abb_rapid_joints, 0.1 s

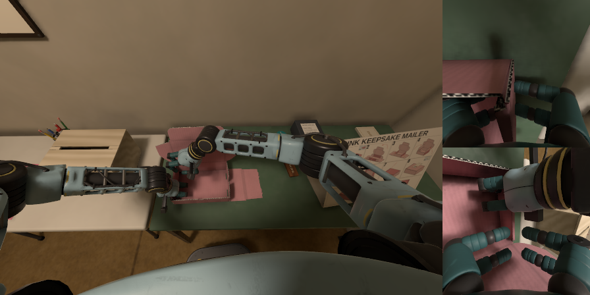R joints 58 16 -86 83 74 -48 -24, 446 116 122, 4 59 -81, 6 80 59, 14, tips 19 -15 109, 19 15 109, -19 15 109, -19 -15 109. L joints 72 39 -121 103 50 -51 -11, 398 156 10, 17 -3 -99, 11 99 -1, 3, tips 19 2 105, 19 -17 108, -19 -16 106, -19 3 104. Torso joints 793. Base. Head -8 55. Camera 125 -9 702, 57 -8 -82, -14 -99 0
T_ROB_R: MoveAbsJ [58.0,15.6,-85.8,82.6,74.5,-47.7,-24.4], vmax, fine, tool0;
T_ROB_R: g_MoveTo 14.2;
T_ROB_R: Set_thumb [18.6,-15.4,109.4];
T_ROB_R: Set_index [18.6,15.0,108.8];
T_ROB_R: Set_middle [-18.6,15.0,109.1];
T_ROB_R: Set_ring [-18.6,-14.7,108.8];
T_ROB_L: MoveAbsJ [71.8,38.9,-121.0,103.1,49.6,-51.2,-11.5], vmax, fine, tool0;
T_ROB_L: g_MoveTo 3.2;
T_ROB_L: Set_thumb [18.5,2.3,105.0];
T_ROB_L: Set_index [18.6,-17.1,108.0];
T_ROB_L: Set_middle [-18.6,-16.0,106.2];
T_ROB_L: Set_ring [-18.6,3.0,104.2];
Set_torso [793.2];
Set_base [0.0,0.0,0.0];
Set_head [-7.9,55.0];

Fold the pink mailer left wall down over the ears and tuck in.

T_ROB_R: MoveAbsJ [57.0,13.4,-85.3,79.5,75.2,-46.1,-26.5], vmax, fine, tool0;
T_ROB_R: g_MoveTo 14.5;
T_ROB_R: Set_thumb [18.6,-15.5,109.5];
T_ROB_R: Set_index [18.6,15.3,109.0];
T_ROB_R: Set_middle [-18.6,15.5,109.2];
T_ROB_R: Set_ring [-18.6,-15.0,108.9];
T_ROB_L: MoveAbsJ [71.6,38.7,-121.1,102.9,49.2,-51.3,-11.2], vmax, fine, tool0;
T_ROB_L: g_MoveTo 0.0;
T_ROB_L: Set_thumb [18.5,-3.3,100.8];
T_ROB_L: Set_index [18.6,-6.3,103.6];
T_ROB_L: Set_middle [-18.6,-2.9,96.2];
T_ROB_L: Set_ring [-18.6,-10.0,89.2];
Set_head [-7.8,55.0];
